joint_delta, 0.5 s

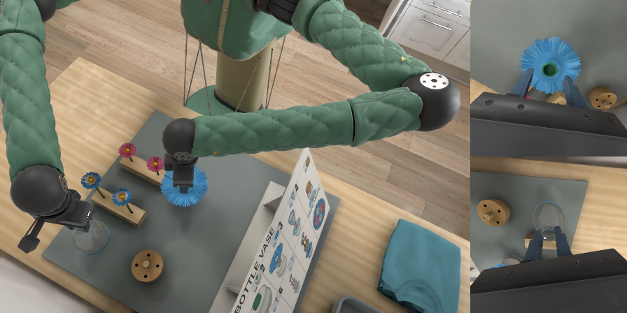R joints 102 1 -101 57 -74 86 30, 940 171 1006, 0 2 -100, 41 -91 -2, 23. L joints 121 55 -122 116 104 -76 0, 694 286 977, 0 -4 -100, 82 57 -2, 56. Torso joints 586. Base. Camera 976 545 1807, -44 -20 -88, -55 83 9

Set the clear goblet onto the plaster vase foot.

R498577626542646443697477 L505601577469749565540540 B500500500
